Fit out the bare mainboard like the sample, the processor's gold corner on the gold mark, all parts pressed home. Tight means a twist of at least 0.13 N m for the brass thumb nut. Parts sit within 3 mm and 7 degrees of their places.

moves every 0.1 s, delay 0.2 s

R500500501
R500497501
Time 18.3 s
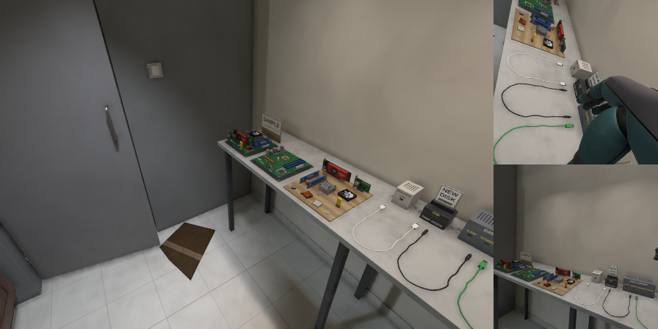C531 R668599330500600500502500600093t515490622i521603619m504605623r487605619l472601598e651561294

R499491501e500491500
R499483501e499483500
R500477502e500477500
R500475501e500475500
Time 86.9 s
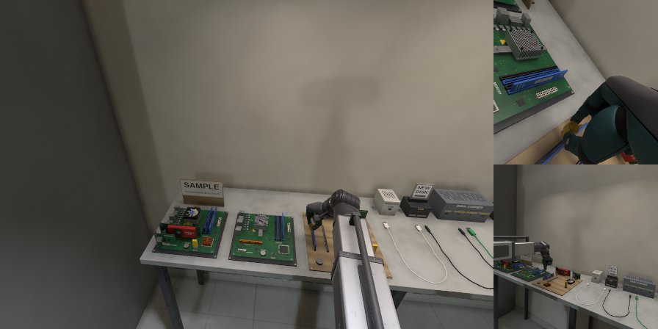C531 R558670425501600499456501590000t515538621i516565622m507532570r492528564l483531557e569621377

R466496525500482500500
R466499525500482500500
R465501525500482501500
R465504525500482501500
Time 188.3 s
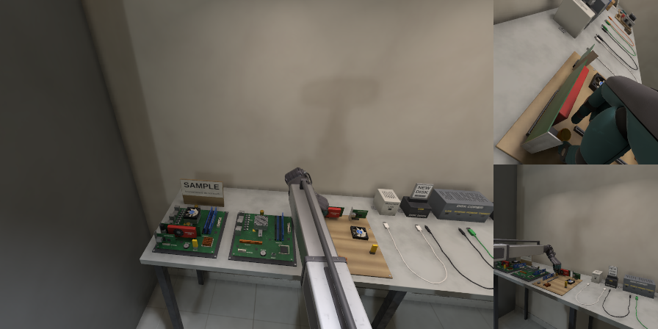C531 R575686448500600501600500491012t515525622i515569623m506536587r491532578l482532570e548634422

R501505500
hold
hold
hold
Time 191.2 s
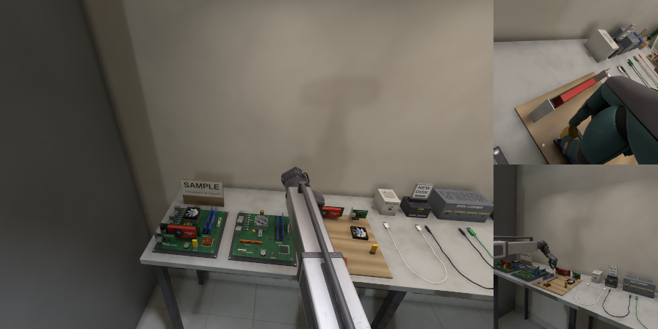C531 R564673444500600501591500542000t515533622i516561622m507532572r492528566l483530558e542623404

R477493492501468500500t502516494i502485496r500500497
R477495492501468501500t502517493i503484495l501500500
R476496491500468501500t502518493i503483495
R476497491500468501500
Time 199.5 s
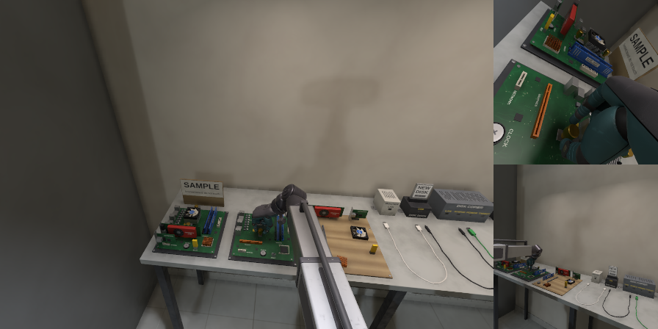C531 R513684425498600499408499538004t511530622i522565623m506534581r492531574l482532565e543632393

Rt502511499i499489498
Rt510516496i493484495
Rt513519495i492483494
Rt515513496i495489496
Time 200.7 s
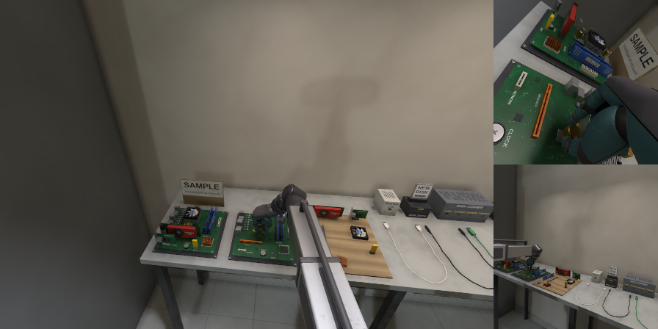C531 R513684425498600499408499538000t515534623i520559622m506534581r492531574l482532565e543632394

Rt502499499i496504500
Rt502496499i496507500
Rt500496499i496507500
Rt495497500i502504500
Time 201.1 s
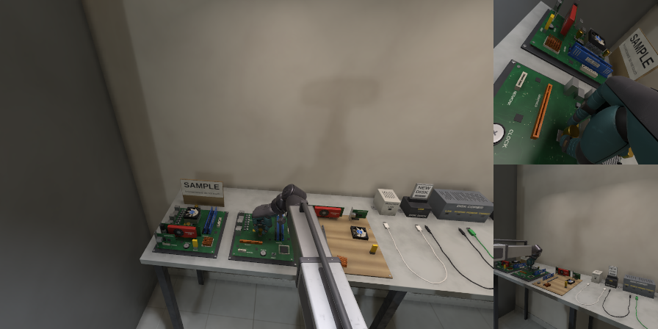C531 R513684425498600499408499538001t518532622i517563622m506534581r492531574l482532565e543632394

Rt490501500i509500500
Rt487505500i513495500
Rt490507500i510493500
Rt498509499i502491499
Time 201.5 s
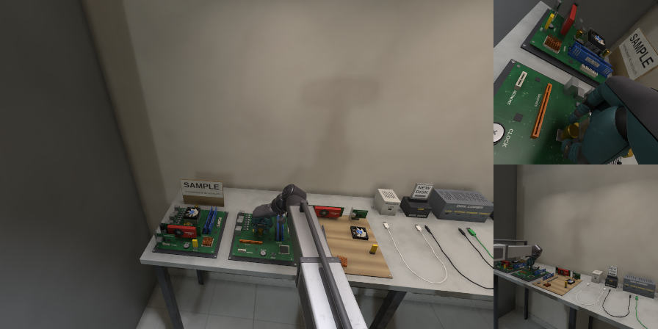C531 R513684425498600499408499538001t506533622i527563622m506534581r492531574l482532565e543632393

Rt508514497i495486496
Rt513518495i492482494
Rt515513497i494488496
hold
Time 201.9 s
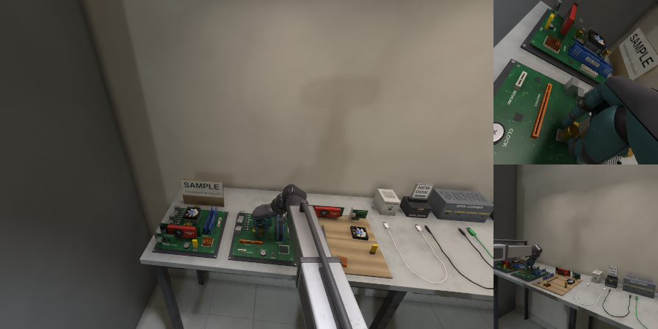C531 R513684425498600499408499538000t506537622i526555621m506535581r492531574l482532565e543632393

Rt514515495
Rt514516493i496487495
Rt514518492
Ri496485494
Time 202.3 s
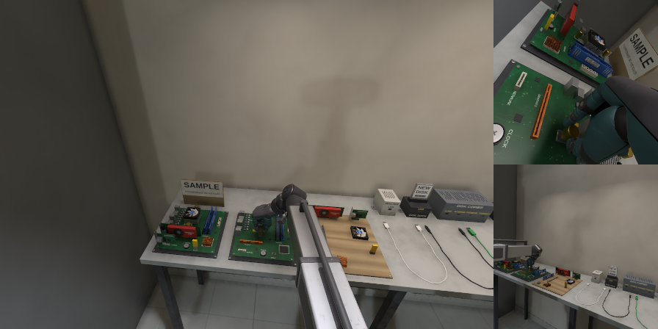C531 R513684425499600499408499538000t509535623i523557622m506535581r492531574l482532565e543632394

Rt512519492
Rt510520491
Rt509521491
Rt503500499i496502500
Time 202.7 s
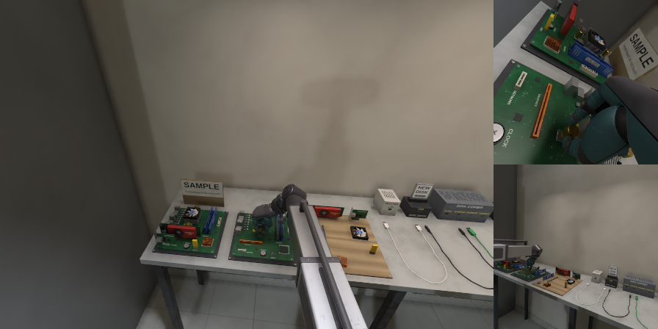C531 R513684425498600499408499538000t514534623i520560622m506534581r492531574l482532565e543632394

Rt503497499i496505500
Rt503496499i497506500
Rt498497500i501504500
Rt492499500i507501500
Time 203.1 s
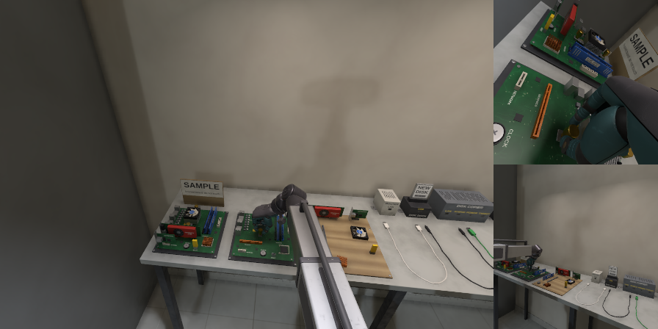C531 R513684425498600499408499538003t517531622i516564622m506534581r492531574l482532565e543632393

Rt487503500i511497500
Rt487506500i511494500
Rt494508500i505493500
Rt504512498i498488497
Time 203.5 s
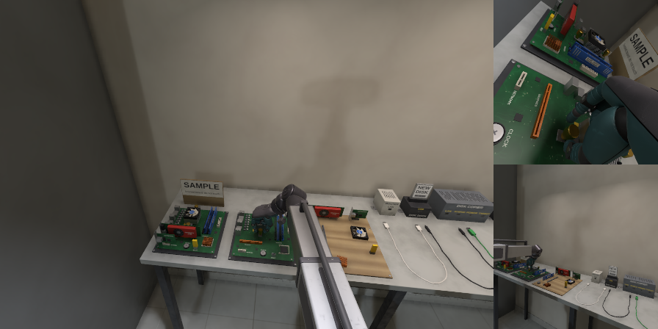C531 R513684425498600499408499538001t505532622i527563622m506534581r492531574l482532565e543632393

Rt512517496i493483495
Rt513518495i493483494
Rt515513497i495488496
Rt515514496
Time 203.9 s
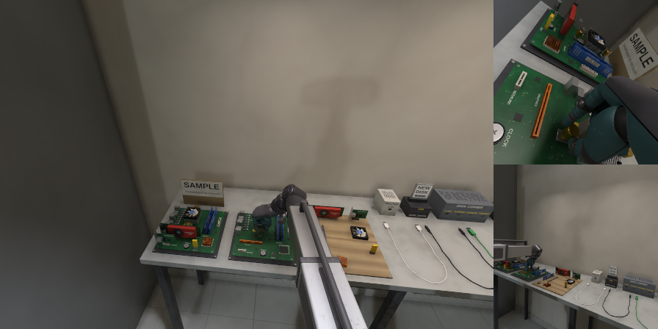C531 R513684425498600499408499538000t505537622i525555621m506535581r492531574l482532565e543632393

Rt515516494i495488495
Rt515517493i495487495
Rt515518492
Rt513519491i497484494
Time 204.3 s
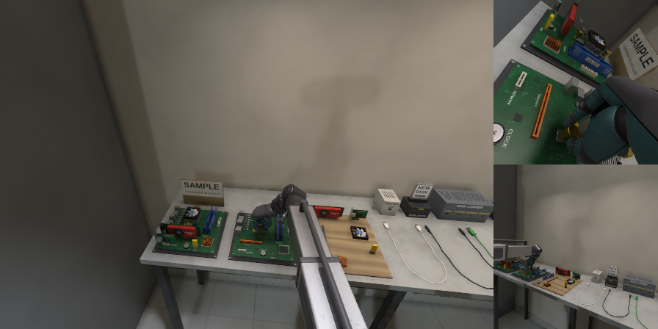C531 R513684425499600499408499538000t509535623i522558622m506535581r492531574l482532565e543632393

Rt512520491
Ri498482494
hold
Rt502498499i499503500
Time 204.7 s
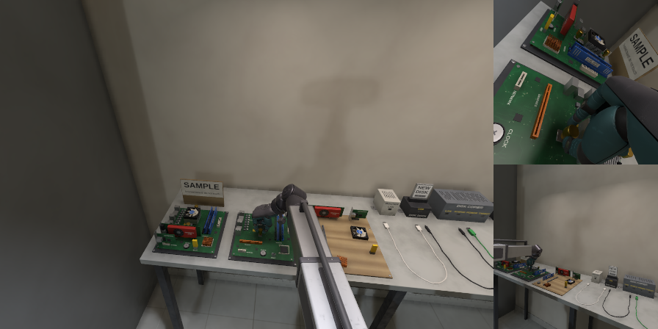C531 R513684425498600499408499538000t517534623i516560622m506534581r492531574l482532565e543632393

Rt500496499i499506500
Rt499496499i500506500
Rt494498500i505503500
Rt488501500i510499499
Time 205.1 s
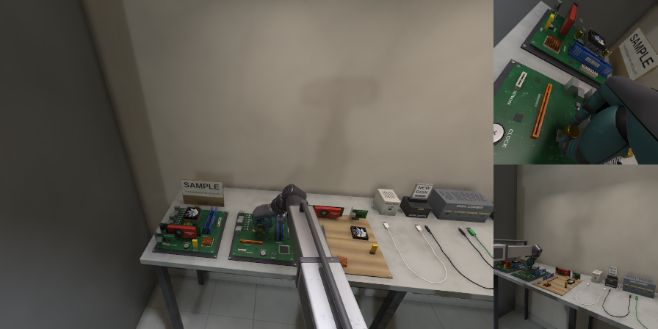C531 R513684425498600499408499538004t518530622i515565623m506534581r492531574l482532565e543632393

Rt486505500i512495499
Rt491507500i508494500
Rt500510499i501491499
Rt509515497i494485496
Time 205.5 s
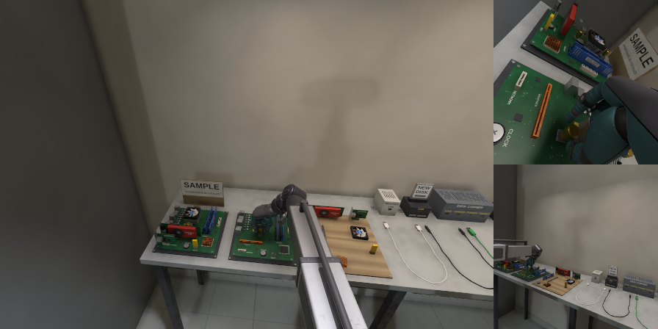C531 R513684425498600499408499538000t503535622i529560622m506534581r492531574l482532565e543632393

Rt513518495i492482494
Rt515513497i495488496
Rt515514496
Rt515515495i497488496
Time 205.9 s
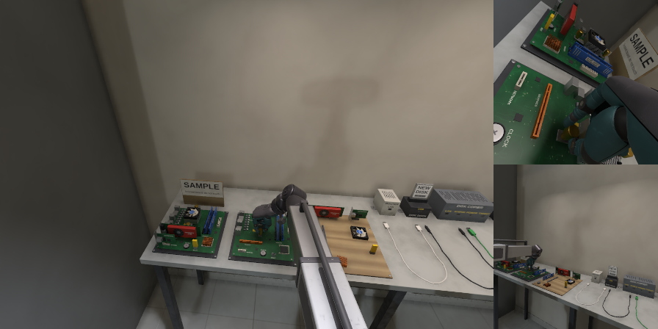C531 R513684425498600499408499538000t506536622i524556621m506535581r492531574l482532565e543632393

Rt515516493i496487495
Rt514517492i495486494
Rt514519492
hold
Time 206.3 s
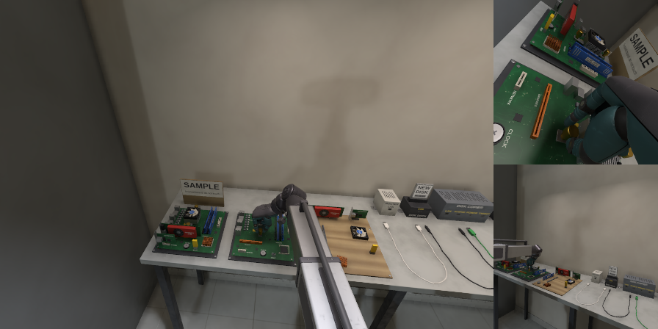C531 R513684425499600499408499538000t512534623i520559622m506534581r492531574l482532565e543632393

Rt509521491
hold
Rt501499499i498502500
Rt500496499i498505500
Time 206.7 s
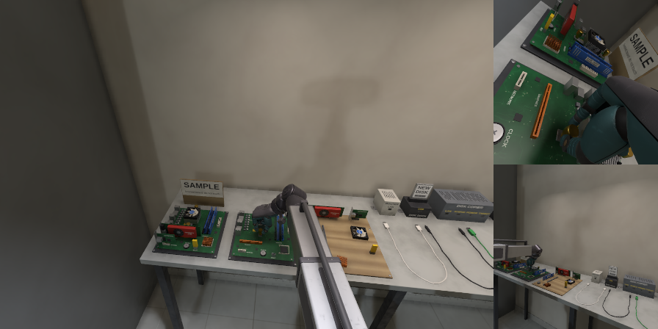C531 R513684425499600499408499538000t518534623i517561622m506534581r492531574l482532565e543632394

Rt500495499i499505500
Rt496497500i503503500
Rt490500500i508500500
Rt487504500i512497500
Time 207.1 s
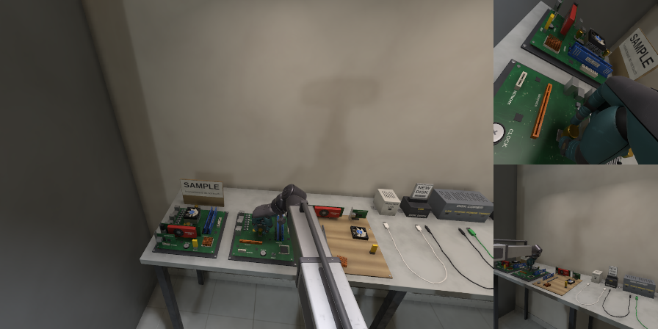C531 R513684425498600499408499538005t517530622i516565622m506534581r492531574l482532565e543632394

Rt488506500i510495500
Rt496509500i504492500
Rt506513498i496487497
Rt513518495i493482494
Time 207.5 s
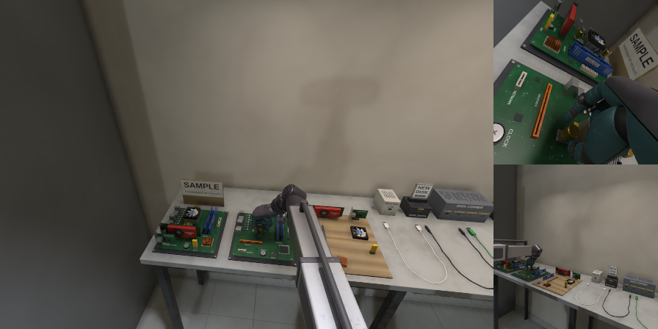C531 R513684425498600499408499538000t503536622i528559622m506535581r492531574l482532565e543632393

Rt516514497i494487496
Rt515513496
Rt514514495
Rt513516494i495487495
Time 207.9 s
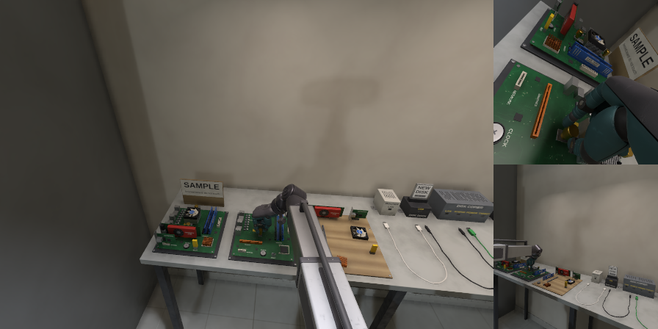C531 R513684425498600499408499538000t507536623i525556621m507535581r492531574l482532565e543632393

Rt513517493i495486495
Rt513519492i496485494
Rt511520491
Rt510521490
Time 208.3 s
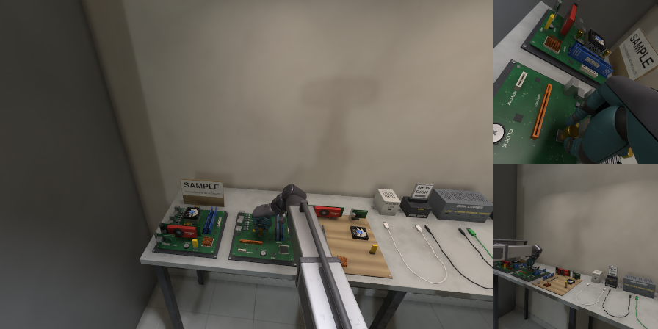C531 R513684425499600499408499538000t512533623i519559622m506534581r492531574l482532565e543632394

hold
Rt502500499i498502500
Rt500497499i497504500
Rt500495499i497506500
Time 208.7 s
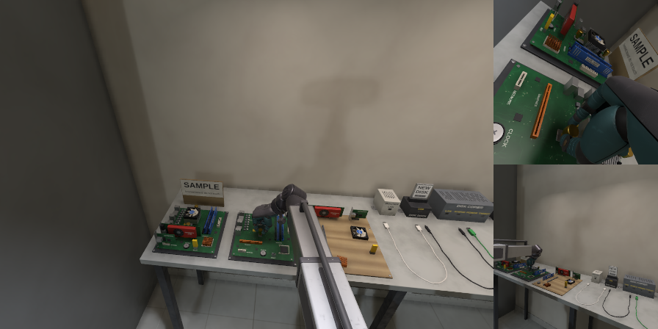C531 R513684425498600499408499538000t518534622i518561622m506534581r492531574l482532565e543632394

Rt498497500i500504500
Rt493499500i506502500
Rt488503500i511498500
Rt487506500i512494500
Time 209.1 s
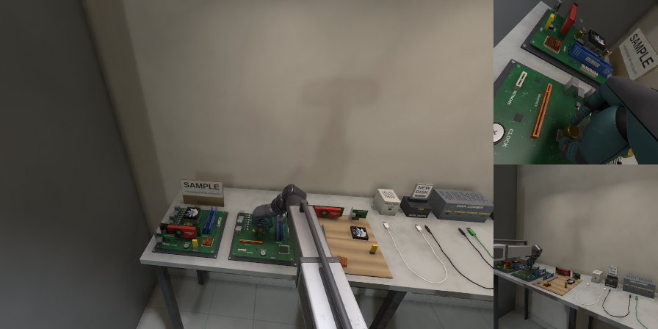C531 R513684425498600499408499538005t513530622i519566622m506534581r492531574l482532565e543632393

Rt493507500i507493500
Rt502511499i499489498
Rt510516496i493484495
Rt513518495i492482494
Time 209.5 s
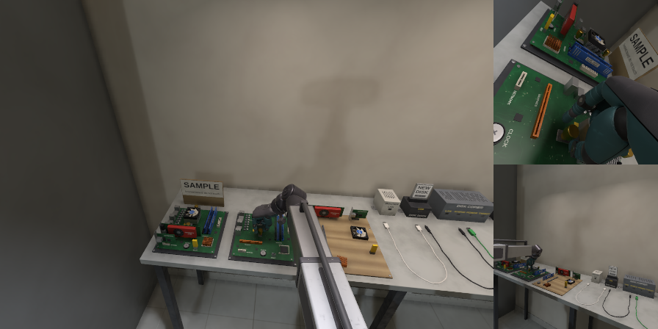C531 R513684425498600499408499538000t505536622i527556621m506535581r492531574l482532565e543632393

Rt515513497i495488496
Rt515514496i497489496
Rt515515495i497488496
Rt515517493i496487495
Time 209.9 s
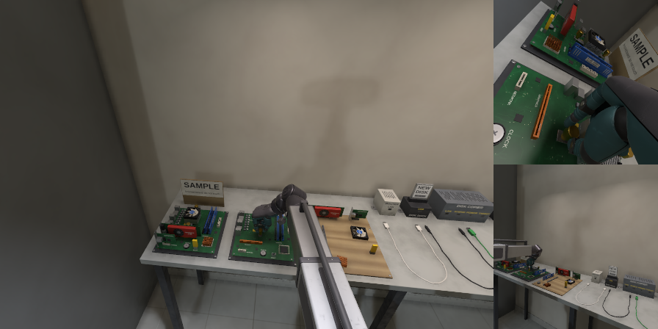C531 R513684425499600499408499538000t507536623i524556622m506535581r492531574l482532565e543632394

Rt514518492i496485494
Ri497484494
Rt512520491
hold
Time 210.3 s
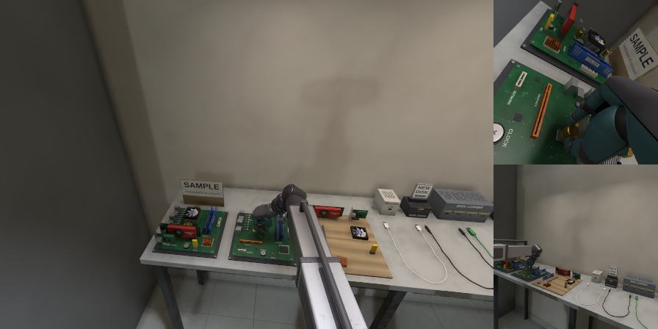C531 R513684425498600499408499538000t512534623i520560622m506534581r492531574l482532565e543632394

hold
Rt503499499i497503500
Rt502496499i497506500
Rt501496499
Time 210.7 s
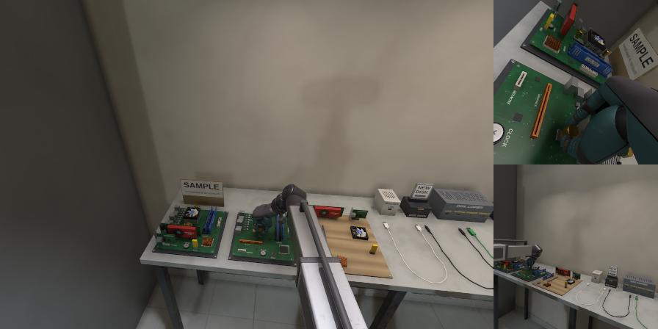C531 R513684425498600499408499538000t516533623i518561622m506534581r492531574l482532565e543632394

Rt495497500i503503500
Rt490500500i509499500
Rt486504500i512496500
Rt490507500i510494500
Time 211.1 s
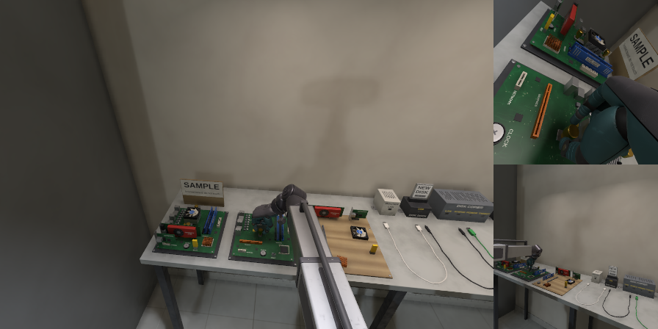C531 R513684425498600499408499538005t512530622i520565622m506534581r492531574l482532565e543632393

Rt498510499i502491499
Rt508514498i495486497
Rt513518495i492482494
Rt515513497i494488496
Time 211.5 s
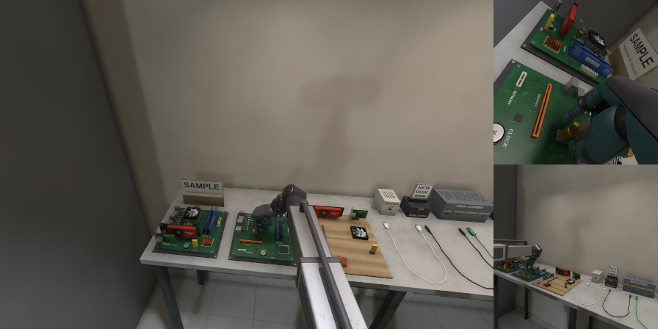C531 R513684425498600499408499538000t505536622i527556621m506535581r492531574l482532565e543632393

Rt515514496
Rt515515495
Rt515517493
Ri496486495
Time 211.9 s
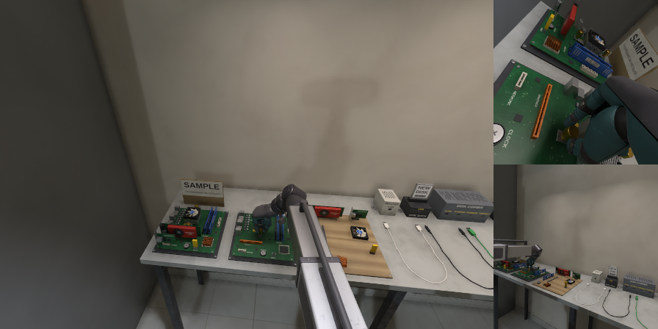C531 R513684425499600499408499538000t507535623i523556622m506535581r492531574l482532565e543632394

Rt514519491i496485494
hold
Rt511521491
hold
